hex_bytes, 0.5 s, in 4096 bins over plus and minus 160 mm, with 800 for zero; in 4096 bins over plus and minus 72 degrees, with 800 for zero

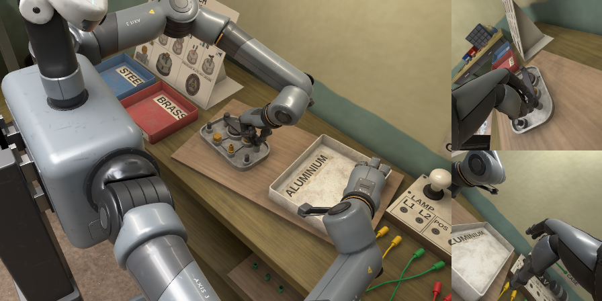R 308 774 633, 31 85 42, 37 -52 77, 96, tips 17 -13 122, 29 106 123, 6 107 125, -18 107 121. L 101 899 918, -1 100 1, 70 1 -72, 3, tips 15 -34 123, 25 -60 125, 6 -47 122, -14 -42 56. Camera 969, 1 72 70, 100 -2 0

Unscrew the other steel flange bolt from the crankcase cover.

8018018018008008000008008008008008008008008008008008008007FA82D7FB8017F51B8FFF800800800800800800800800800800800800
